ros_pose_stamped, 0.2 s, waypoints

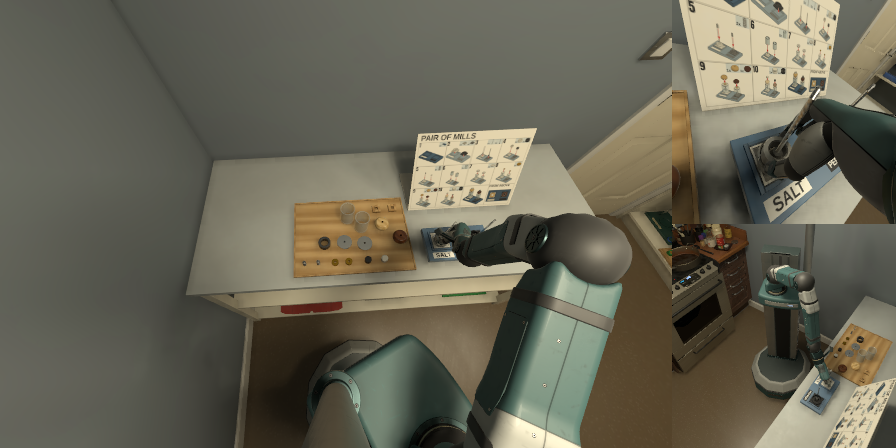R 497 391 61, -9 33 -94, 97 25 0, 26, tips 14 17 124, 15 72 125, 7 45 63. Base. Head 62 62. Camera -29 230 885, 22 42 -88, 88 -47 0
pose: {position: {x: 0.4969, y: 0.3912, z: 0.0608}, orientation: {x: -0.604, y: -0.778, z: -0.106, w: 0.138}}
gripper: {position: 0.0264}
thumb: {thumb_x: 0.0142, thumb_y: 0.0174, thumb_z: 0.1244}
index: {index_x: 0.0151, index_y: 0.0724, index_z: 0.1254}
middle: {middle_x: 0.0067, middle_y: 0.0452, middle_z: 0.0628}
base: {forward: 0.0000, left: 0.0000, turn_left: 0.000}
head: {pan: 1.083, tilt: 1.081}

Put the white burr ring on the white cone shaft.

pose: {position: {x: 0.4965, y: 0.3905, z: 0.0556}, orientation: {x: -0.604, y: -0.778, z: -0.106, w: 0.138}}
gripper: {position: 0.0112}
thumb: {thumb_x: 0.0150, thumb_y: 0.0279, thumb_z: 0.1231}
index: {index_x: 0.0163, index_y: 0.0615, index_z: 0.1233}
middle: {middle_x: 0.0067, middle_y: 0.0453, middle_z: 0.0629}
